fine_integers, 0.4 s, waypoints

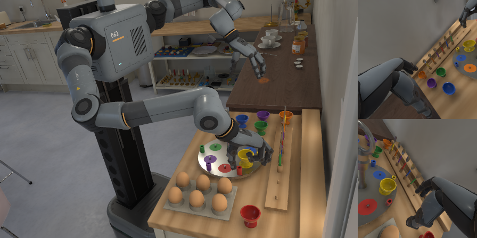R 695 -182 109, 0 0 -100, 70 71 0, 70, tips 17 4 123, 28 90 125, 6 90 125, -13 40 67. L 522 197 213, 0 0 -100, -100 0 0, 96, tips 17 13 122, 29 -106 123, 6 -107 125, -18 -107 121. Base. Camera 971 -782 655, -56 66 -50, 81 57 -14
69495,-18153,10928,11921,29036,-57,6993,1656,368,12324,2751,9011,12497,560,9011,12463,-1309,4000,6652,52176,19739,21312,22220,-22209,-6,9600,1686,1265,12196,2906,-10598,12349,560,-10690,12459,-1799,-10703,12099,0,0,0

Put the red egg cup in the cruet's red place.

74661,-28490,9185,15485,27264,-39,6994,1668,372,12326,2733,8967,12496,560,8971,12466,-1320,4024,6591,52160,19767,21340,22221,-22210,-6,9600,1684,1263,12196,2906,-10597,12349,560,-10689,12459,-1799,-10703,12099,0,0,4
